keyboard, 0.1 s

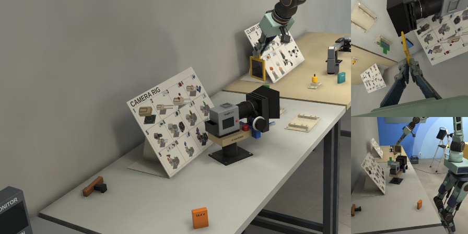R 253 519 1840, -34 76 55, -86 -1 -52, 5. Base. Camera 870, -4 38 93, 100 10 0

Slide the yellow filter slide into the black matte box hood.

> a6 f5 s19 x5
